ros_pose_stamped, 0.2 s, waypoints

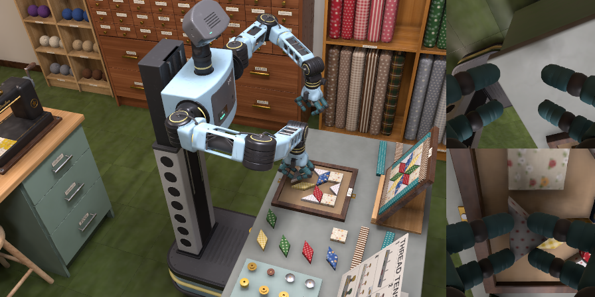R 380 -4 37, 0 0 -100, 100 0 0, 9, tips 19 -12 109, 19 13 109, -19 14 110, -19 -13 109. L 349 341 85, 0 0 -100, 92 -39 0, 30, tips 19 23 109, 19 -23 109, -19 -23 109, -19 24 110. Base. Camera 704 -1212 1250, -35 68 -64, 92 38 -10
right_pose: {position: {x: 0.3801, y: -0.0036, z: 0.0366}, orientation: {x: 0.708, y: 0.707, z: -0.001, w: 0.001}}
right_gripper: {position: 0.0087}
right_thumb: {thumb_x: 0.0186, thumb_y: -0.0123, thumb_z: 0.1089}
right_index: {index_x: 0.0186, index_y: 0.0126, index_z: 0.1093}
right_middle: {middle_x: -0.0186, middle_y: 0.0142, middle_z: 0.1096}
right_ring: {ring_x: -0.0186, ring_y: -0.0130, ring_z: 0.1092}
left_pose: {position: {x: 0.3494, y: 0.3413, z: 0.0851}, orientation: {x: -0.832, y: -0.554, z: 0.001, w: 0.000}}
left_gripper: {position: 0.0300}
left_thumb: {thumb_x: 0.0185, thumb_y: 0.0229, thumb_z: 0.1089}
left_index: {index_x: 0.0186, index_y: -0.0232, index_z: 0.1094}
left_middle: {middle_x: -0.0186, middle_y: -0.0230, middle_z: 0.1095}
left_ring: {ring_x: -0.0186, ring_y: 0.0236, ring_z: 0.1096}
base: {forward: 0.0000, left: 0.0000, turn_left: 0.000}

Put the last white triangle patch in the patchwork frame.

right_pose: {position: {x: 0.3803, y: -0.0042, z: 0.0332}, orientation: {x: 0.708, y: 0.706, z: 0.000, w: 0.001}}
right_gripper: {position: 0.0000}
right_thumb: {thumb_x: 0.0186, thumb_y: -0.0091, thumb_z: 0.1067}
right_index: {index_x: 0.0186, index_y: 0.0076, index_z: 0.1054}
right_middle: {middle_x: -0.0186, middle_y: 0.0091, middle_z: 0.1066}
right_ring: {ring_x: -0.0186, ring_y: -0.0090, ring_z: 0.1062}
left_pose: {position: {x: 0.3494, y: 0.3412, z: 0.0851}, orientation: {x: -0.832, y: -0.554, z: 0.001, w: 0.001}}
left_gripper: {position: 0.0301}
left_thumb: {thumb_x: 0.0185, thumb_y: 0.0234, thumb_z: 0.1087}
left_index: {index_x: 0.0186, index_y: -0.0236, index_z: 0.1093}
left_middle: {middle_x: -0.0186, middle_y: -0.0231, middle_z: 0.1094}
left_ring: {ring_x: -0.0186, ring_y: 0.0237, ring_z: 0.1095}
base: {forward: -0.0001, left: -0.0001, turn_left: 0.000}
